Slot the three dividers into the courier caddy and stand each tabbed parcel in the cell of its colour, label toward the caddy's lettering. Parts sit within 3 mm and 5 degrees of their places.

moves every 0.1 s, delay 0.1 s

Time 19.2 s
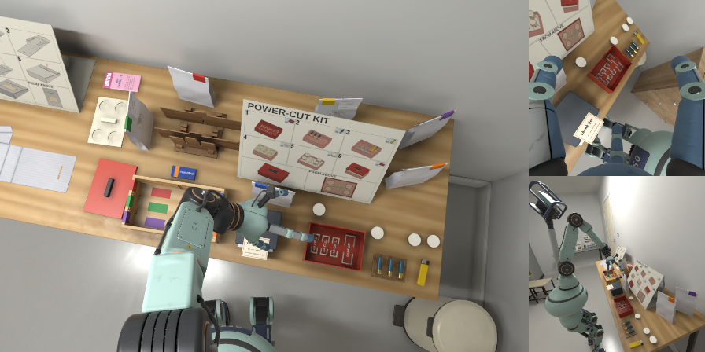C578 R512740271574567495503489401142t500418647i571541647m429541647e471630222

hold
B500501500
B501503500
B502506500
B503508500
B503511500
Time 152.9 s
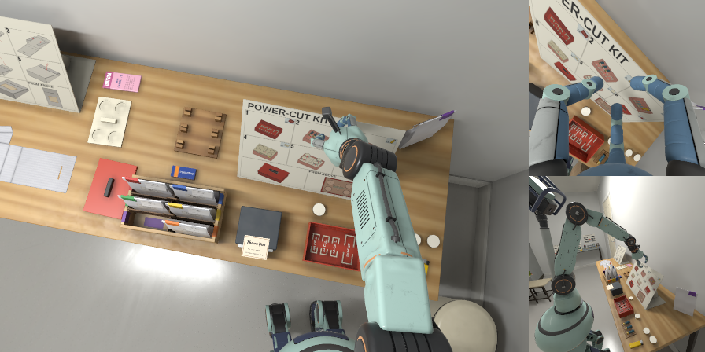C578 R545727323494587550600504505042t500471647i525514646m475514647e541629217

R542492513496519500500
R541493512496519499500
R540493512496519500500
R538493512496519500500
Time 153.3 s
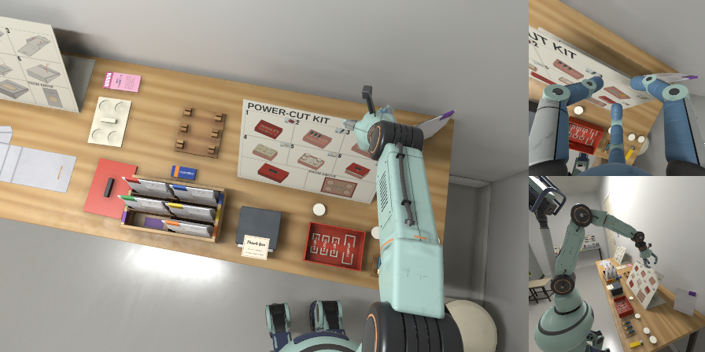C578 R563724328507590544597505476042t500471647i525514646m475514647e544632222

R538493512497520500500
R536493511498520500500
R536494511498519500500
R536495511498519499500
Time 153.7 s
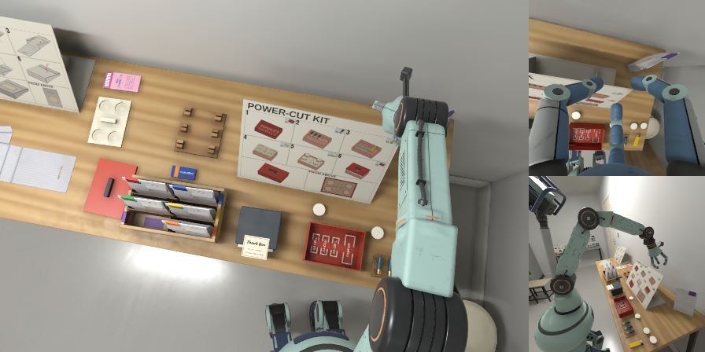C578 R582721333518592535584504446042t500471647i525514646m475514647e550638231

R537497512499520499500
R537499512499520500500
R539504512500519500500
R539511512501519500500
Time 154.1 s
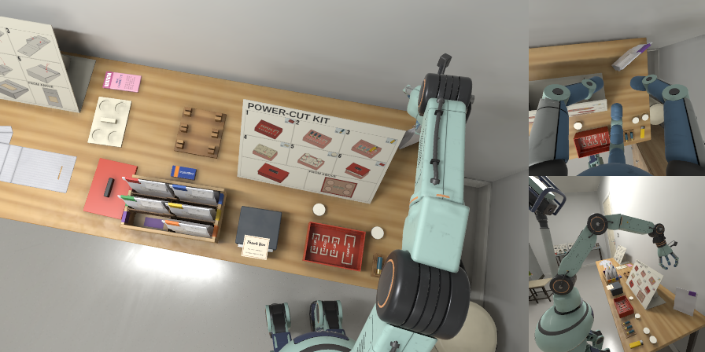C578 R597720338527592527567503426042t500471647i525514646m475514647e554644238

R539522512500518500500
R537533511499516500500
R528543509498512500500
R518547506498509500500
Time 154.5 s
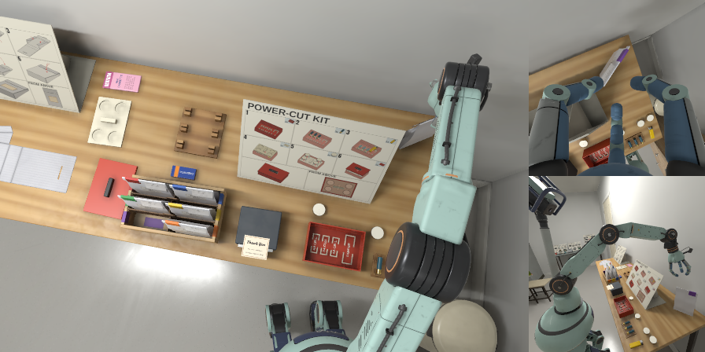C578 R613731342532593519546502411042t500471647i525514646m475514647e562658249

R508540503498506500500
R503530501498504500500
R501515500499502500500
R500505500
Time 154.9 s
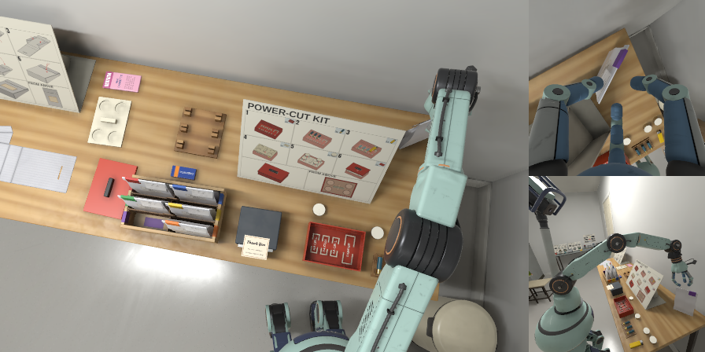C578 R617747343533594513538499407042t500471647i525514646m475514647e566671256

hold
hold
R503511502t500506500i496498500m505497500
R505523503
R505527503500500501500t500506500i496498500m505497500
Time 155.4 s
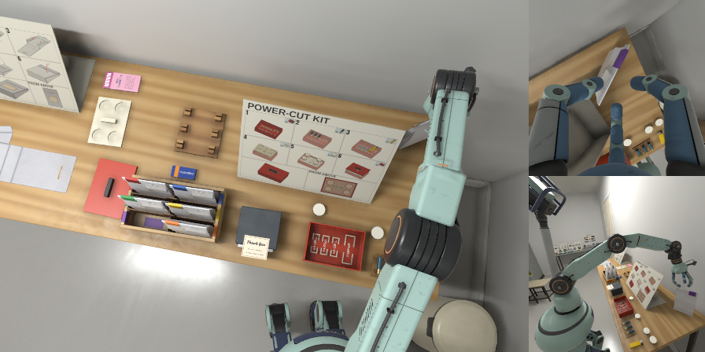C578 R617749343533594513538500408040t500473647i525514646m476514647e566672256

R503524501t500506500i496498500m505497500
R501519500500500500500t500506500i496498500m505497500
R500514500t500506500i496498500m505497500
R500507500t500506500i496498500m505497500
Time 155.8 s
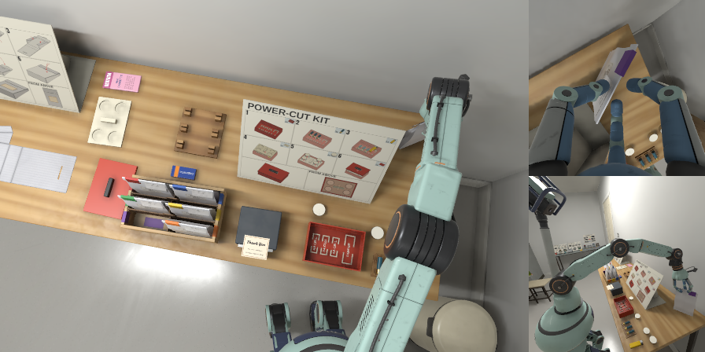C578 R618759344532594513538500407025t500481647i520511646m482510647e568677258

Rt500506500i496498500m505497500
Rt500500499i496498500m505497499
Ri496498500m506496499
Ri496497500m506495499
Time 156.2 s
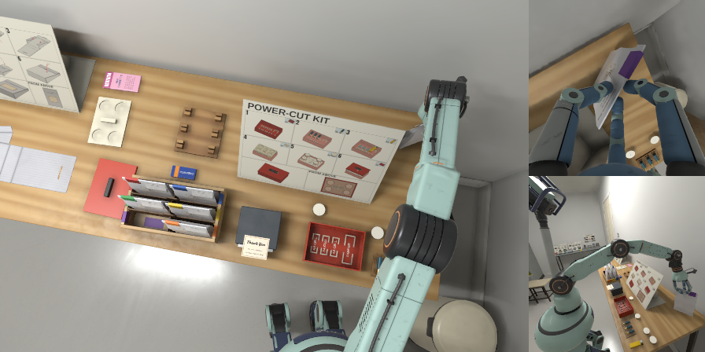C578 R618761344532594513538500408016t500485648i515509647m487509648e568678259

Ri496497500m505496499
Ri496497500m505496499
Rt500501500i495498500m505496499
Ri495497500
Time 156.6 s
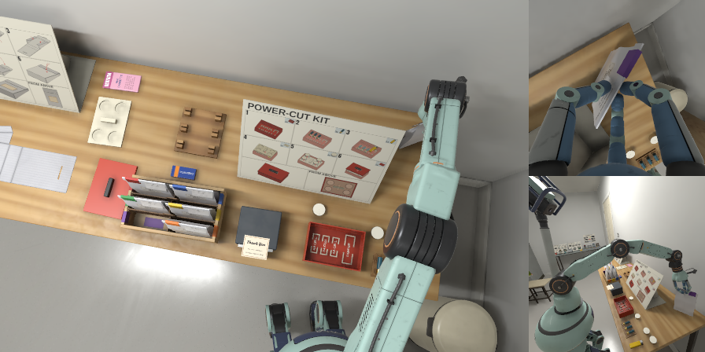C578 R618761344532594513538500408011t500482647i511506647m492506647e568678259

Ri495497499
Rm502498499
Rt500507497i494496496m507495495
R500498501t500512494i489493492m513492491
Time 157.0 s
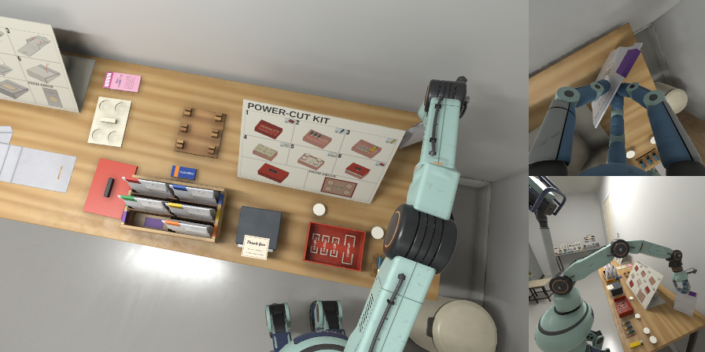C578 R619761344532594513538500408007t500481648i507505647m494505648e568678259

R500486501t500515493i485491489m516490489
R500472500
R500458500t500513494
R500450500i486492491
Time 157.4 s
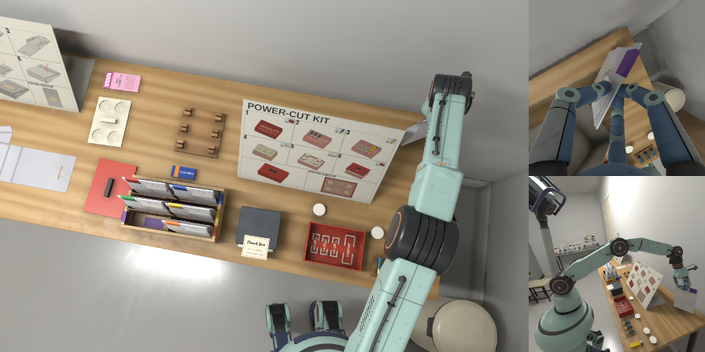C578 R618753344532594513538500408004t500483647i506504646m495504647e568676258

R501446500
R501444500
R500444501
R500443501501499499500
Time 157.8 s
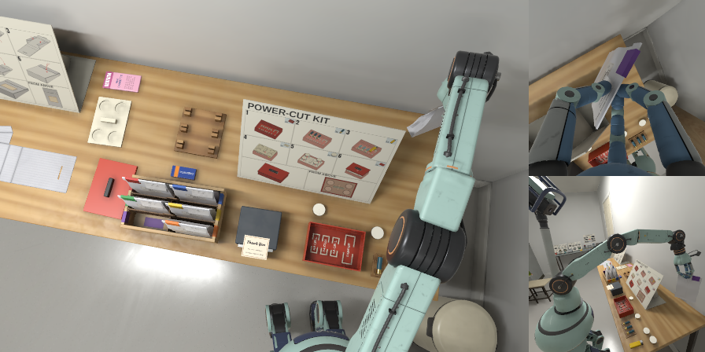C578 R619729344532594513538500408004t500483647i506504646m495504647e567670255

R500443500503498499500
R498443499504498498500
R492446497503496498500
R484449495502494499500
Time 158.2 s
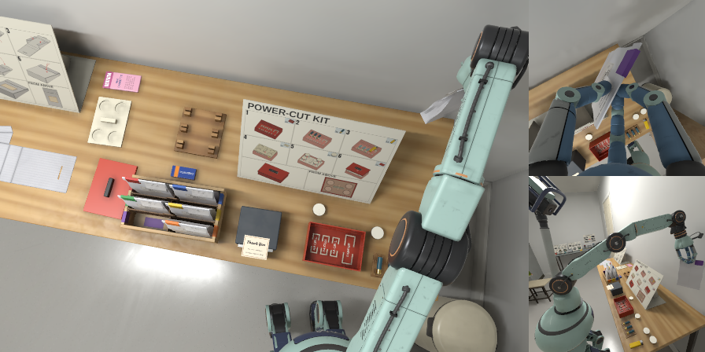C578 R618705344534592518541503409004t500483647i506504646m495504647e567669254

R472456491500492500500
R461466487498489500500
R453477484496486501500
R449486482496484501500
